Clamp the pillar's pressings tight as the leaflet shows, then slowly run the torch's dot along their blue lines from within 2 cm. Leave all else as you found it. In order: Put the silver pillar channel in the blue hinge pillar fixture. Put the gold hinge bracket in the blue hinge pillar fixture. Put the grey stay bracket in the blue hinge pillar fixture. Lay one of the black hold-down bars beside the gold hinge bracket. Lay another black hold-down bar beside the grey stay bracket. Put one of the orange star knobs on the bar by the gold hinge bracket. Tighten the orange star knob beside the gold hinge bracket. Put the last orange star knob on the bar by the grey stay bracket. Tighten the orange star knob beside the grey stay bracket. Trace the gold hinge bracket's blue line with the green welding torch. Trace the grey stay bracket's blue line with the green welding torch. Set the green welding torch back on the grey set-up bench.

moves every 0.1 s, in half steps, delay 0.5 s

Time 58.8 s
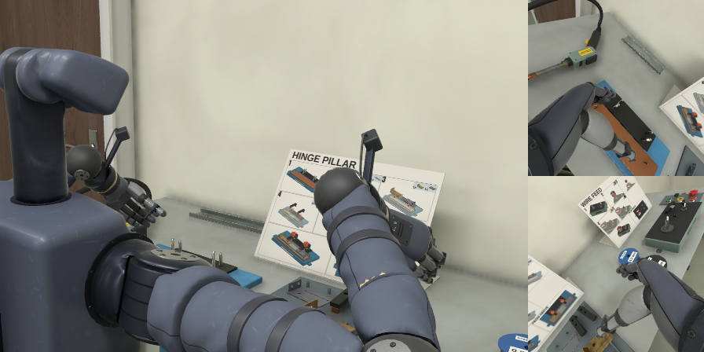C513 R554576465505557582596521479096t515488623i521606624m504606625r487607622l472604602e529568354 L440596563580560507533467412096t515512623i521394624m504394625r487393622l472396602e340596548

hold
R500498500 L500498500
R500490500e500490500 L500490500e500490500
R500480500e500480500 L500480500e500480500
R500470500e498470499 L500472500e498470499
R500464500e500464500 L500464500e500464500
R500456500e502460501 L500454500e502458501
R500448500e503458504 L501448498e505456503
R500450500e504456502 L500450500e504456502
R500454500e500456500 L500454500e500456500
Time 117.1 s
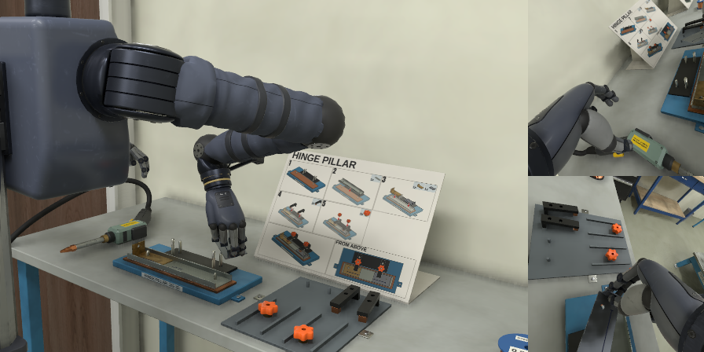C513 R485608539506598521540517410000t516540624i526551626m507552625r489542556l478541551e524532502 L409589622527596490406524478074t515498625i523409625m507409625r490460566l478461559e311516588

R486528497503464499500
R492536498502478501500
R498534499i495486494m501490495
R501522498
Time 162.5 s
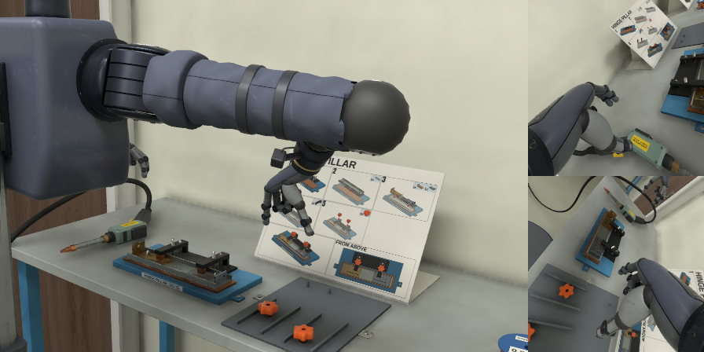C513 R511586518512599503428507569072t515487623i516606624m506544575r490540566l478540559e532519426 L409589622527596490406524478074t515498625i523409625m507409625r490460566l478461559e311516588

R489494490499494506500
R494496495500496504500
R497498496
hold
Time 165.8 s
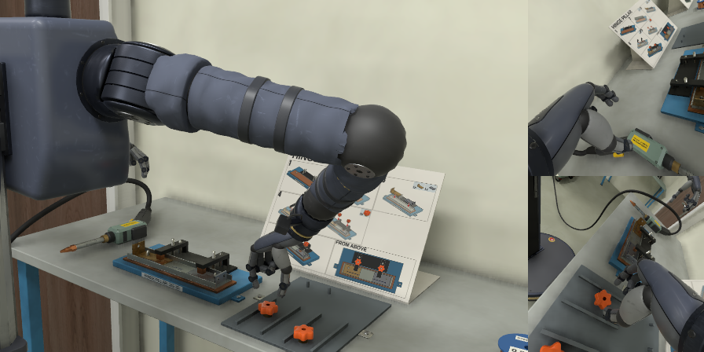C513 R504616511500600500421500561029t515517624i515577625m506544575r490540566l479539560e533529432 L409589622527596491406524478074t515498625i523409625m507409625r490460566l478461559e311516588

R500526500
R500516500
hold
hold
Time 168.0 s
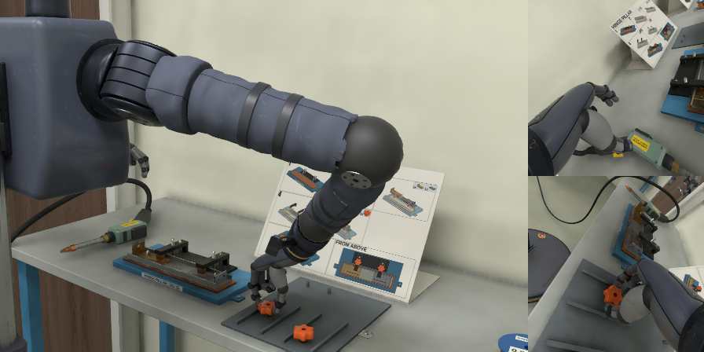C513 R504625511500600500427500568018t515524624i515571625m506544570r490540562l479540555e533532433 L409589622527596491406524478074t515498625i523409625m507409625r490460566l478461559e311516588

R500490500m500501498r499501499l500501499
R500486500
R500478500
R500466500m500501499r500501499l500501499
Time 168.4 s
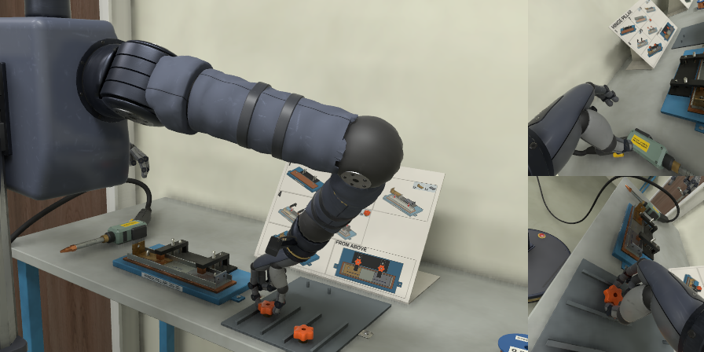C513 R504625511500600500427500568018t515524624i516571625m506544566r491540558l479540553e533532433 L409589622527596491406524478074t515498625i523409625m507409625r490460566l478461559e311516588

R486460513500496500500e504484505
R466462541500490500500e513492536
R448470563500484500500r500502499e518504565
R437480575500480500500
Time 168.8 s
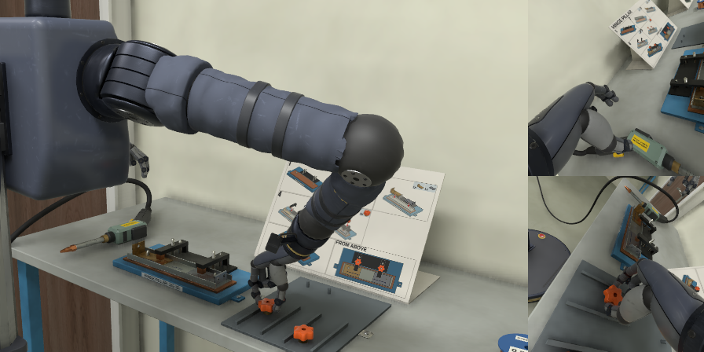C513 R504623511500600500427500568019t515524624i516571625m506545564r490541557l478541552e533531431 L409589622527596491406524478074t515498625i523409625m507409625r490460566l478461559e311516588

R432486580500478500500
R432486580500478500500
R432486580500478500500e500512610
R430488579500478500500e492510613
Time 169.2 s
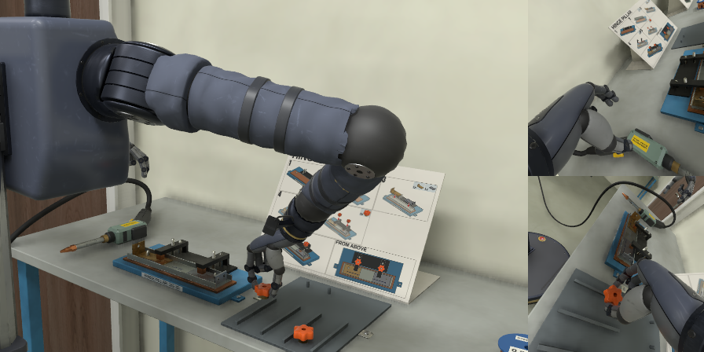C513 R499615516500600500423500564019t515524624i516571625m506545563r490542556l478542551e535529438 L409589622527596491406524478074t515498625i523409625m507409625r490460566l478461559e311516588

R430488579500478500500e484510611
R432488580500478500500
R434486581500478500500
R432486580502480501500
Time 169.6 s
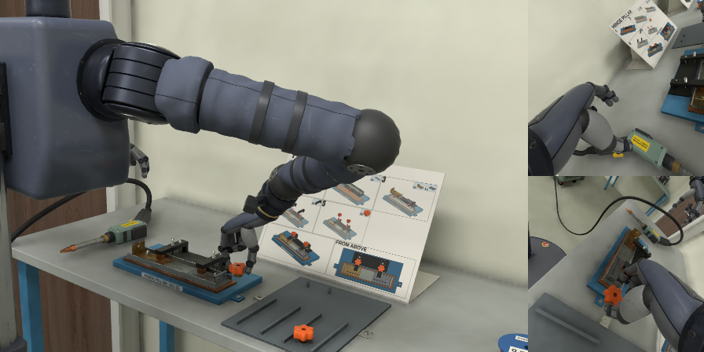C513 R485612534500600500414500551019t515524624i516571625m506545563r490543556l478542551e537533461 L409589623527596491406524478074t515498625i523409625m507409625r490460566l478461559e311516588

R431486577503480499500e452506599
R431486577501478498500e444502597
R434488576500478500500e437504592
R439490572500480500500
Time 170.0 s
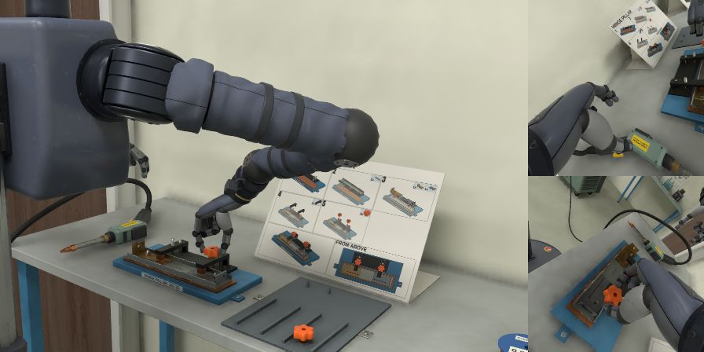C513 R470609551500600500407501536019t515524624i516571625m506545563r490543556l478542551e531536485 L409589623527596490406524478074t515498625i523409625m507409625r490460566l478461559e311516588

R453500557502486501500
R474516529502492501500
R491520509
hold
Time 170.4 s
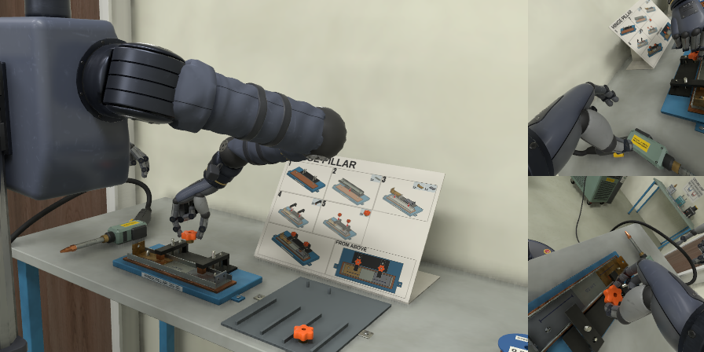C513 R455606568501600500402501520019t515524624i516571625m506545563r490543556l478542551e519537506 L409589622527596491406524478074t515498625i523409625m507409625r490460566l478461559e311516588

hold
hold
hold
R500502500
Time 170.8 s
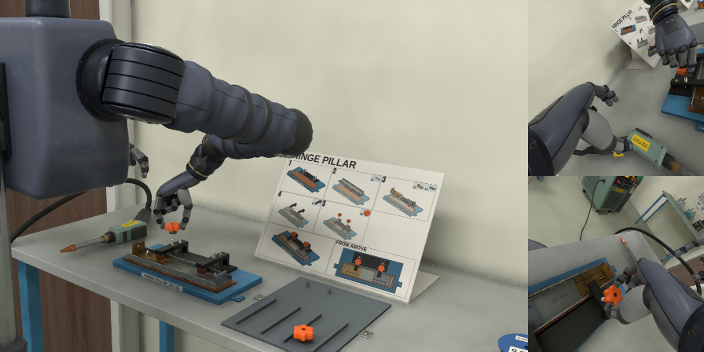C513 R446608579500600500401500511019t515524624i516571625m506545563r490543556l478542551e510540514 L409589623527596490406524478074t515498625i523409625m507409625r490460566l478461559e311516588

R502504501
R503506499503500499500
R501504498
R501504498
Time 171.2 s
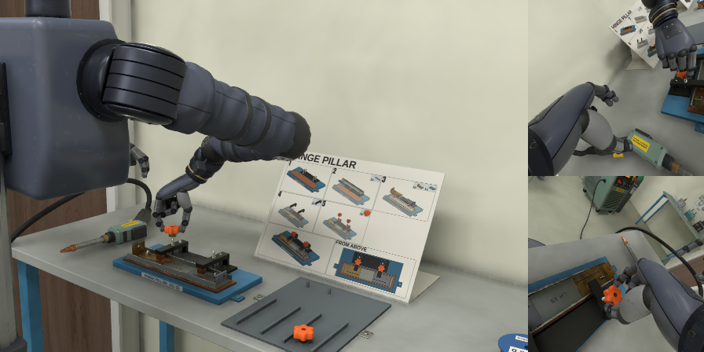C513 R446609579500600500401500511019t515524624i516571625m506545563r490543556l478542551e510541514 L409589622527596491406524478074t515498625i523409625m507409625r490460566l478461559e311516588

hold
R500502500
R500504500
R500508500
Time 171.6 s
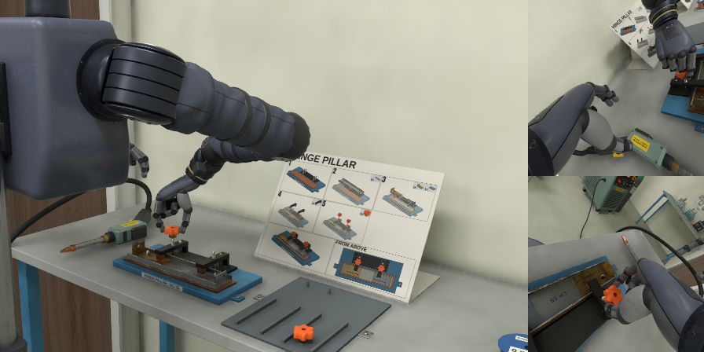C513 R446610579501600501401501511019t515524624i516571625m506545563r490543556l478542551e510541514 L409589622527596491406524478074t515498625i523409625m507409625r490460566l478461559e311516588

R501510498
R500500500
hold
hold
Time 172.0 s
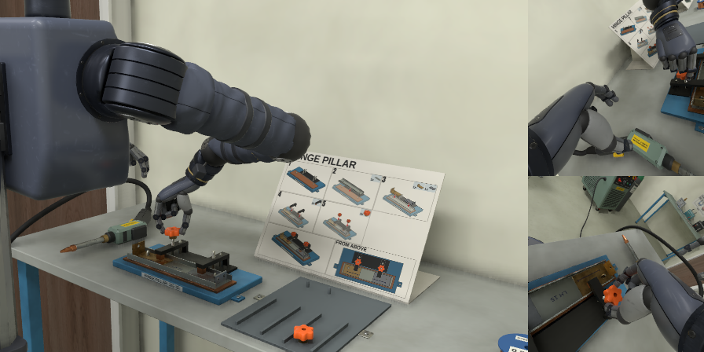C513 R446610579501600501401501511019t515524624i516571625m506545563r490543556l478542551e510542514 L409589623527596490406524478074t515498625i523409625m507409625r490460566l478461559e311516588

hold
hold
hold
R501500498
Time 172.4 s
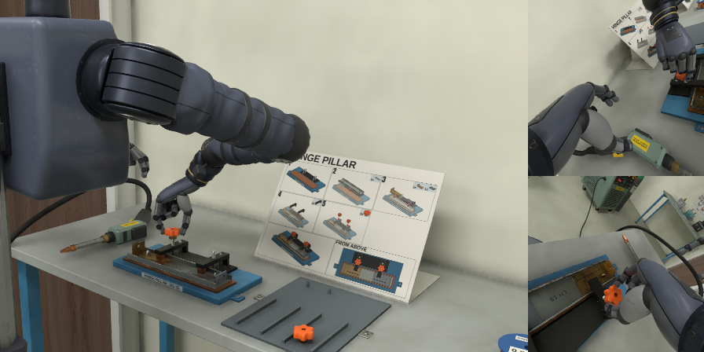C513 R446610579501600501401501511019t515524624i515571625m506545563r490543556l478542551e510542514 L409589622527596491406524478074t515498625i523409625m507409625r490460566l478461559e311516588

R501490498
R501482498
R500476500
R500478500
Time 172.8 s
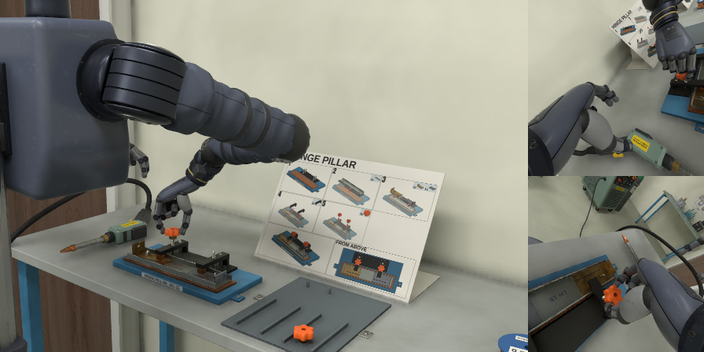C513 R446610579501600501401501511019t515524624i515571625m506545563r490543556l478542551e510542514 L409589622527596491406524478074t515498625i523409625m507409625r490460566l478461559e311516588

R500486500
hold
hold
hold
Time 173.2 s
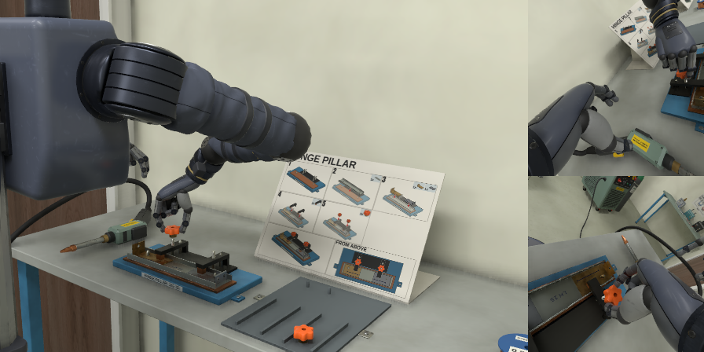C513 R447608579501600501401501511019t515524624i515571625m506545563r490543556l478542551e511540514 L409589623527596490406524478074t515498625i523409625m507409625r490460566l478461559e311516588

R498502499
R498506499
R501510498501500503500
R501510498
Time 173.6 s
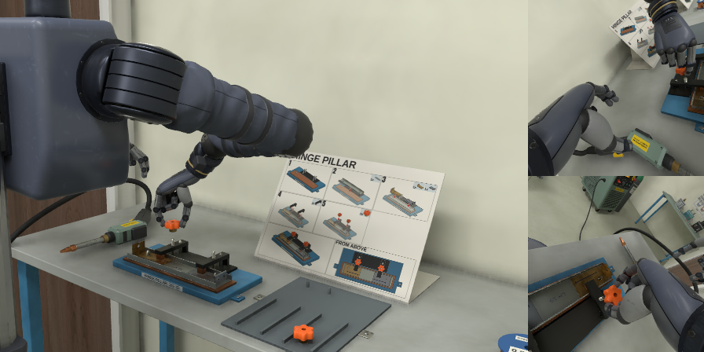C513 R447605579501600501401501511019t515524624i515571625m506545563r490543556l478542551e511539514 L409589623527596490406524478074t515498625i523409625m507409625r490460566l478461559e311516588

R501510498
R498508499t500516496
R498510499
R498510499502500501500
R501508498
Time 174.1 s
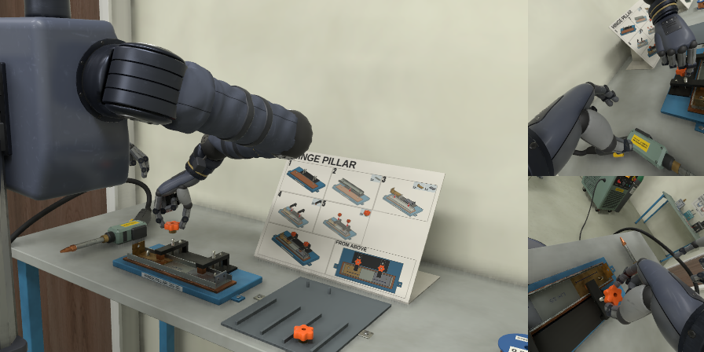C513 R446607578500600502401500511019t515524624i515571625m506545563r490543556l478542551e511541513 L409589623527596490406524478074t515498625i523409625m507409625r490460566l478461559e311516588

hold
R500502500
R500504500
R498506499
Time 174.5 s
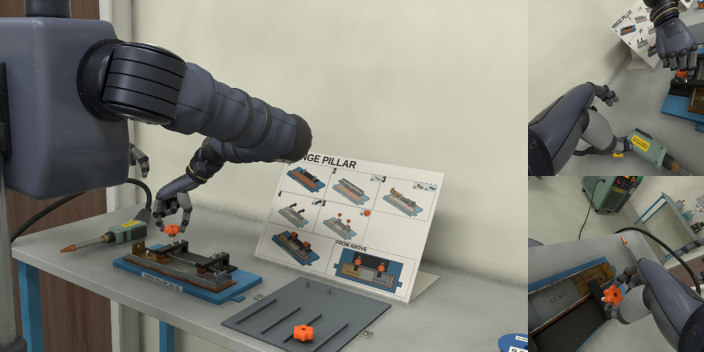C513 R446609578500600502401499511019t514524624i516571625m506545563r490543556l478542551e511542513 L409589622527596491406524478074t515498625i523409625m507409625r490460566l478461559e311516588

R500510500
R501512498
R501498498t503516496
hold
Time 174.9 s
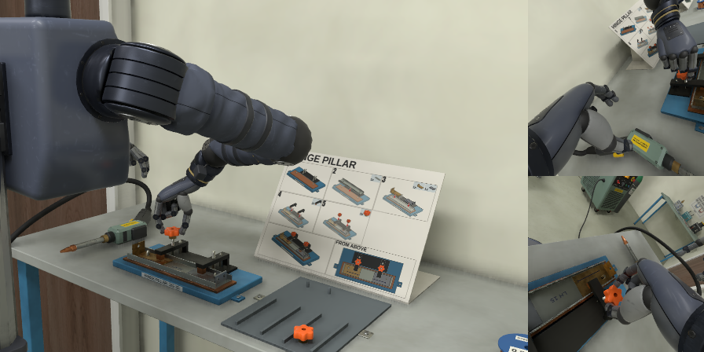C513 R446610578499600502401499511019t514524624i516571625m506545563r490543556l478542551e510543513 L409589622527596491406524478074t515498625i523409625m507409625r490460566l478461559e311516588

hold
hold
hold
hold
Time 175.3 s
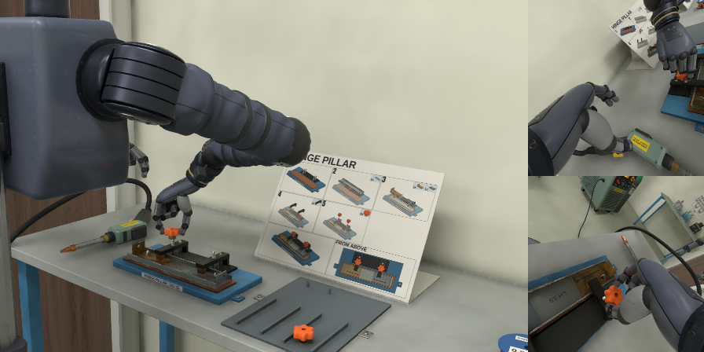C513 R446610578499600503401499511019t513524624i516571625m506545563r490543556l478542551e510543513 L409589622527596491406524478074t515498625i523409625m507409625r490460566l478461559e311516588

R501492498
R500482500
R500476500
R500478500
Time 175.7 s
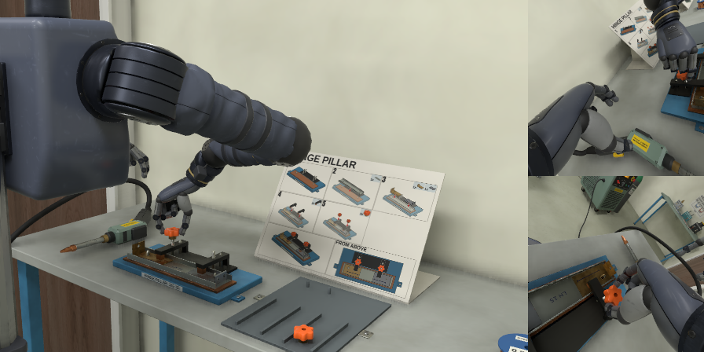C513 R446610578499600502401499511019t515524624i516571625m506545563r490543556l478542551e510543513 L409589622527596490406524478074t515498625i523409625m507409625r490460566l478461559e311516588

R500486500
R500494500
hold
hold
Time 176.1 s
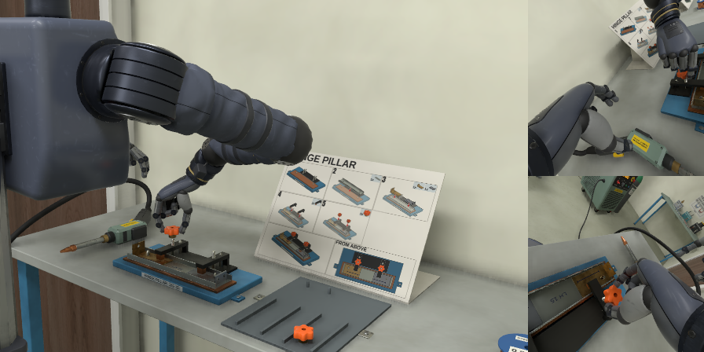C513 R446608578499600502401499511019t515524624i516571625m506545563r490543556l478542551e511542513 L409589623527596490406524478074t515498625i523409625m507409625r490460566l478461559e311516588

hold
R501504498
R501508498
R500510500
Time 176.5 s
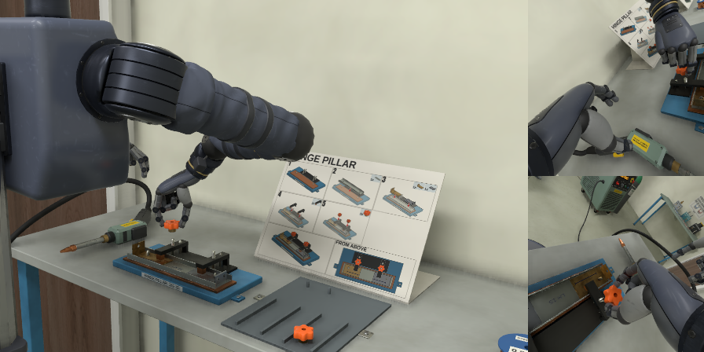C513 R446605578499600502401499511019t515524624i516571625m506545563r490543556l478542551e512541513 L409589623527596490406524478074t515498625i523409625m507409625r490460566l478461559e311516588

R500510500
R500510500501500498500
R501510498
R499510497
R501510498502500501500
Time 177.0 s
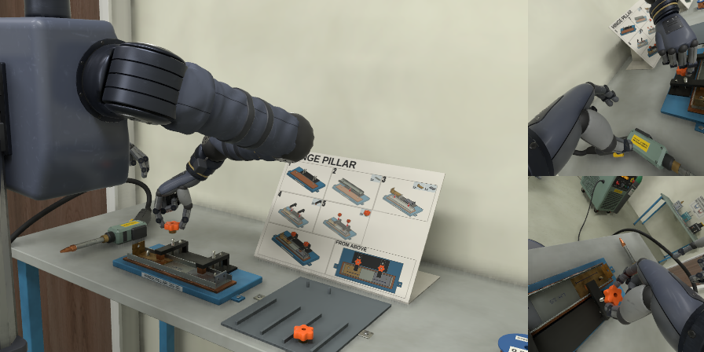C513 R446607578499600502401499511019t515524624i516571625m506545563r490543556l478542551e511542513 L409589622527596491406524478074t515498625i523409625m507409625r490460566l478461559e311516588

R500506500
hold
R500502500
R500506500
